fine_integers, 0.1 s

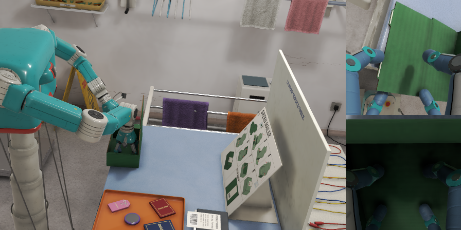R 450 -60 15, 0 0 -100, -67 75 0, 66, tips 0 -40 123, 40 0 123, 0 40 123, -42 0 123. L 414 192 18, 57 -31 -76, 67 -36 65, 66, tips 0 40 123, 39 0 123, 0 -39 123, -40 0 123. Base. Camera 481 -1591 1087, 9 87 -49, 99 -5 9
45036,-5991,1515,-11195,29350,7,6600,0,-3976,12299,3978,0,12305,0,3964,12309,-4159,0,12307,41386,19234,1779,21405,12730,4699,6565,0,3971,12302,3946,0,12306,0,-3934,12312,-3978,0,12279,0,0,0

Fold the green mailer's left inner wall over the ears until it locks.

44890,-6083,1,-11211,29338,-177,7715,0,-3903,12279,3805,0,12419,0,5064,12492,-4659,0,12407,42680,19603,3110,20125,13095,4160,6558,0,3922,12323,3979,0,12310,0,-3964,12316,-4011,0,12283,-5,0,2
